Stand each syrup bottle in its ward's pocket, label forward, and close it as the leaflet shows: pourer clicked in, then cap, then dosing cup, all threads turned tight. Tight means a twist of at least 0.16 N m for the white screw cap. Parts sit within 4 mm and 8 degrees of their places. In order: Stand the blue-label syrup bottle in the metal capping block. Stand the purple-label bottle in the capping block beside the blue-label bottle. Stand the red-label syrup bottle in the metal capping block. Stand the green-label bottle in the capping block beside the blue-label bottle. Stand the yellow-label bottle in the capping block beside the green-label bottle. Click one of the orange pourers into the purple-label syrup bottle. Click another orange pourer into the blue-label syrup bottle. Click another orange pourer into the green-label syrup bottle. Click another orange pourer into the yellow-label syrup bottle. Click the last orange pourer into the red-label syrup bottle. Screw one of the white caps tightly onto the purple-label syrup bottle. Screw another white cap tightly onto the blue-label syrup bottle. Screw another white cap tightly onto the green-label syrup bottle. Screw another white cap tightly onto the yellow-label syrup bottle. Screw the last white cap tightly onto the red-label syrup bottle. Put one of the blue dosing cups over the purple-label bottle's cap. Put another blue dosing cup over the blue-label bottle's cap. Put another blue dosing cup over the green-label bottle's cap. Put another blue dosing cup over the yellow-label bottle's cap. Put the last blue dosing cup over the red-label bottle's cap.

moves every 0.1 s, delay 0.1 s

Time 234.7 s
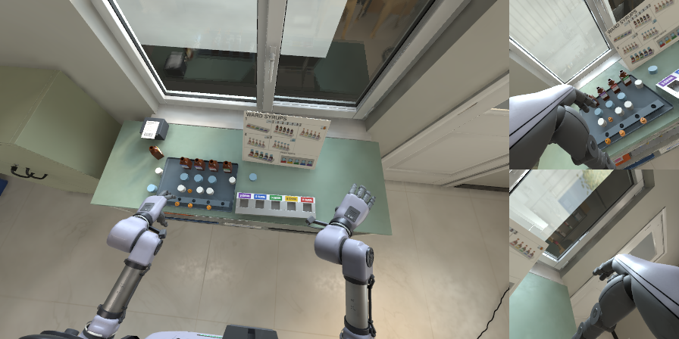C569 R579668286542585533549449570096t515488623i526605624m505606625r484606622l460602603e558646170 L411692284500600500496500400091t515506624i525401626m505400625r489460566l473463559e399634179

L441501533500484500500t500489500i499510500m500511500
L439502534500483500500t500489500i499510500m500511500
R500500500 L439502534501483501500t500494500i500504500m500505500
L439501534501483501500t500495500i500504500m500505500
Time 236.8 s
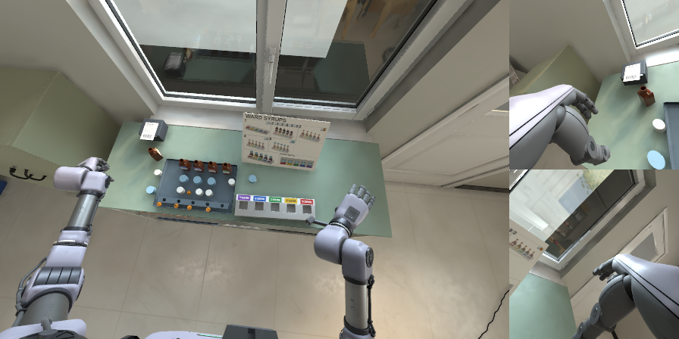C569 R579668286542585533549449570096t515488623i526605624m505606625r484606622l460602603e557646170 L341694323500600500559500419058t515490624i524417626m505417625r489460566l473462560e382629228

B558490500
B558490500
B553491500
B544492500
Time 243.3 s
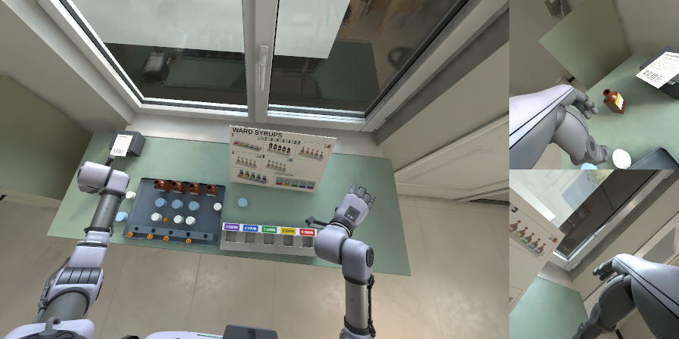C569 R579668286542585533549449570096t515488623i526605624m505606625r484606622l460602603e558646170 L346693311500600500599500486058t515490624i524417626m505417625r489460566l473462560e389635227

B500471500
B500457500
B500447500
B500440500
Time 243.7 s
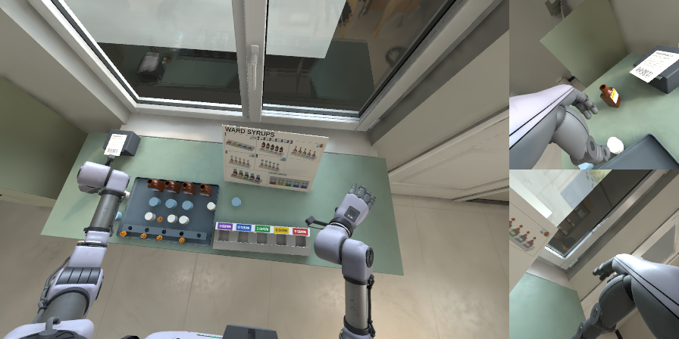C569 R579668286542585533549448570096t515488623i526605624m505606625r484606622l460602603e557646170 L346692311500600500599500486058t515490624i524417626m505417625r489460566l473462560e389635227

B501440500
B501444501
B501451501
B500462500
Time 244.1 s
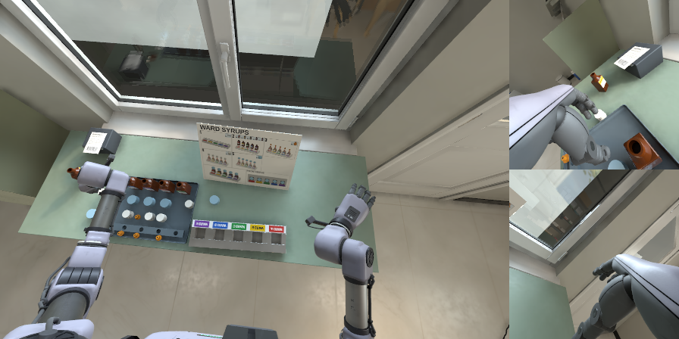C569 R579667286542585533549448570096t515488623i526605624m505606625r484606622l460602603e557646170 L346693311500600500599500486058t515490624i524417626m505417625r489460566l473462560e389635227

B500477500
B500491500
hold
hold
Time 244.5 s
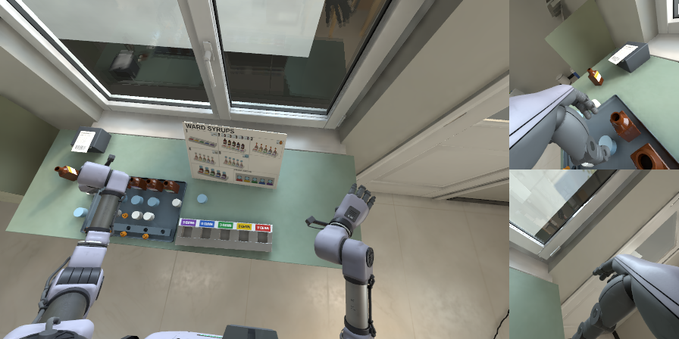C569 R580667286542585533549449570096t515488623i526605624m505606625r484606622l460602603e557646170 L346693311500600500599500486058t515490624i524417626m505417625r489460566l473462560e389635227

hold
hold
hold
hold
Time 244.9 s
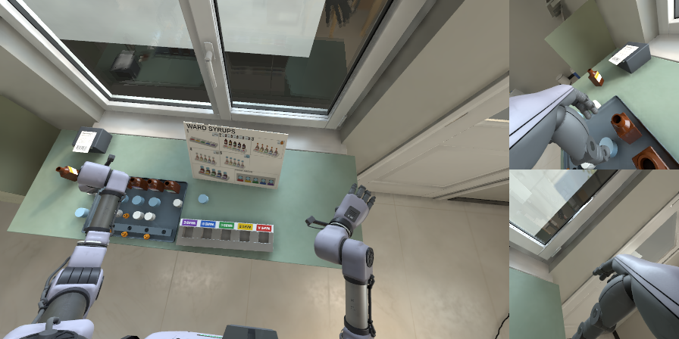C569 R579668286542585533549449570096t515488623i526605624m505606625r484606622l460602603e557646170 L346693311500600500599500486058t515490624i524417626m505417625r489460566l473462560e389635227

L499501510500499500500
L498503519
L498511524500498500500
L498522520
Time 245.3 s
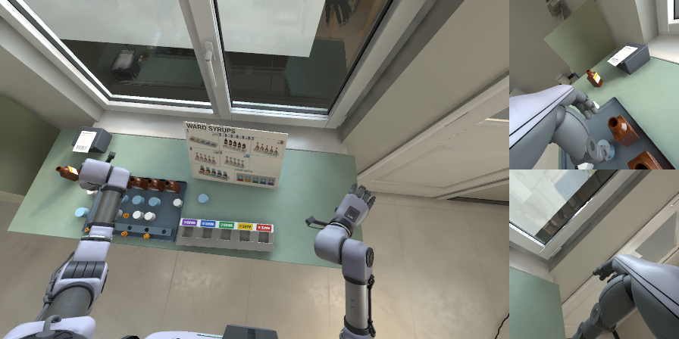C569 R579668286542585533549448570096t515488623i526605624m505606625r484606622l460602603e557646170 L345693315500600500599500487058t515490624i524417626m505417625r489460566l473462560e392636232

L500530511
L501532503
L500528500
L500520500
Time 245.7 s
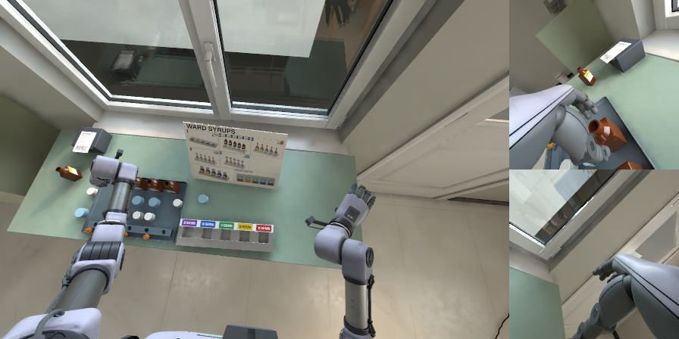C569 R579668286542585533549448570096t515488623i526605624m505606625r484606622l460602603e557646170 L345704320500600500599500488058t515490624i524417626m505417625r489460566l473462560e400637242

L500510500
hold
hold
hold
